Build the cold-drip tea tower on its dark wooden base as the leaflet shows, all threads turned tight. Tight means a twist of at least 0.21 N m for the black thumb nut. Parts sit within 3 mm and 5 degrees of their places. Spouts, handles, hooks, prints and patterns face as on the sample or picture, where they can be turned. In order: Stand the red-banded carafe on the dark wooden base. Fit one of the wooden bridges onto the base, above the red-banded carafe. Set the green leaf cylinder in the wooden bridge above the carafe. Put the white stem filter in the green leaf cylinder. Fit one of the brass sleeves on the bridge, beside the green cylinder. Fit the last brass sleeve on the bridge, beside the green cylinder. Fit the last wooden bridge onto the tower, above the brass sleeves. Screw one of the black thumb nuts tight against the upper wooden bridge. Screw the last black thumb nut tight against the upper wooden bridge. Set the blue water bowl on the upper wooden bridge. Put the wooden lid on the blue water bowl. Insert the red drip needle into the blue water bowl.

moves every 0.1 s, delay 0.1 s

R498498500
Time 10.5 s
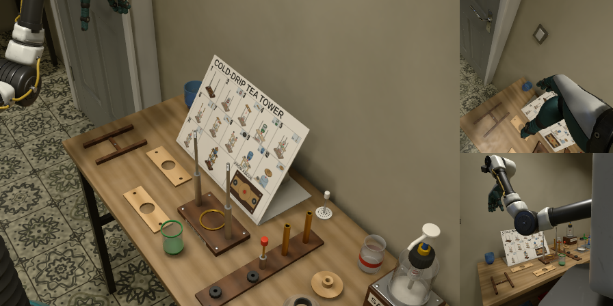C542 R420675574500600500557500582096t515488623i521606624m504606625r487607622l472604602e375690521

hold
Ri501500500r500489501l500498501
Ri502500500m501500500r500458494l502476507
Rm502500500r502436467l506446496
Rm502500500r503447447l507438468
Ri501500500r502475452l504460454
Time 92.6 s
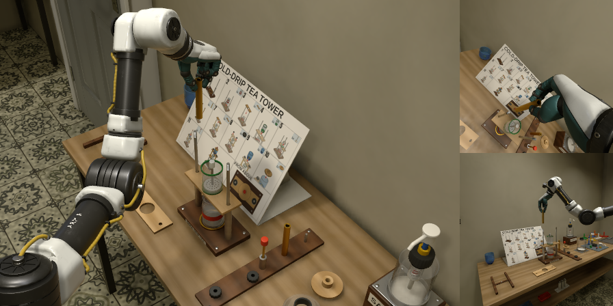C542 R483681509504600502564496576007t515535624i523556625m506557625r489543556l478541551e446692439

R495519500
R498514499
hold
hold
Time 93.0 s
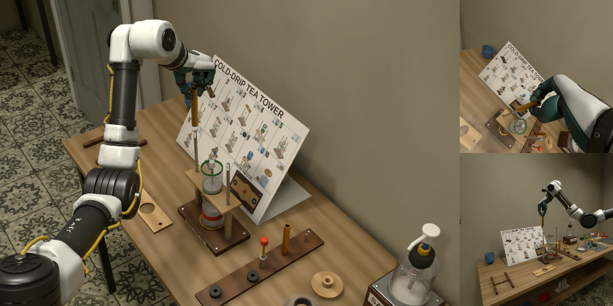C542 R482687509504600502564496576007t515535624i523556625m506557625r489543556l478541551e445696437

hold
hold
hold
hold
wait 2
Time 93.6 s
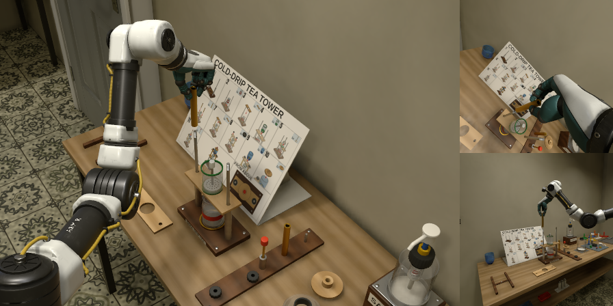C542 R482687509504600502564496576007t515535624i523556625m506557625r489543556l478541551e445696437

R499501499499500499500
R498504499498500498500
R498508499
R498508499
R499507499
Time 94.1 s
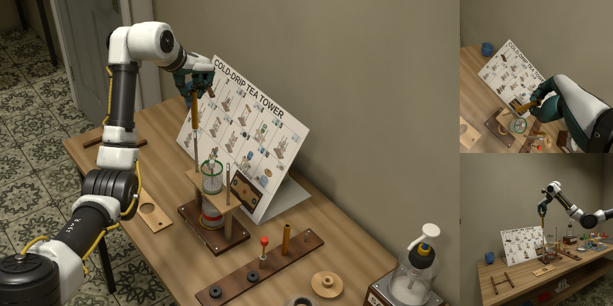C542 R482690509505600500564496576007t515535624i523556625m506557625r489543556l478541551e444698437

R499505498
hold
R498499499
hold
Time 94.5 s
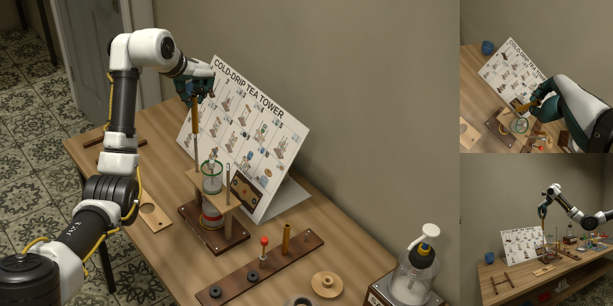C542 R482692509505600500564496576007t515535624i523556625m506557625r489543556l478541551e444700436

R498498499
R499499499
R499504498
R499509498
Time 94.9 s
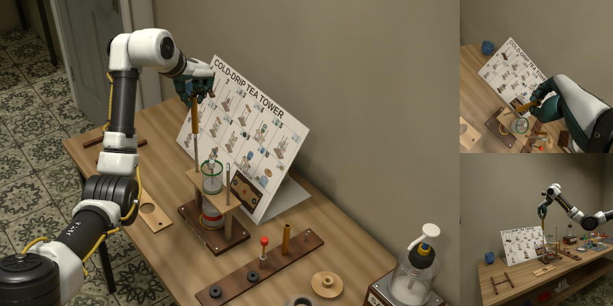C542 R482693509505600500564496576007t515535624i523556625m506557625r489543556l478541551e444700436

R498510499t499517494i499493497m499490495
R499507499
hold
hold
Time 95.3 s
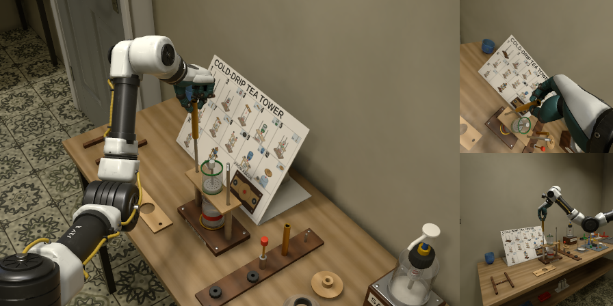C542 R482697509505600500564496576006t515535624i524555624m506557625r489543556l478541551e444703435

hold
R498509499
R498522499
R498535499
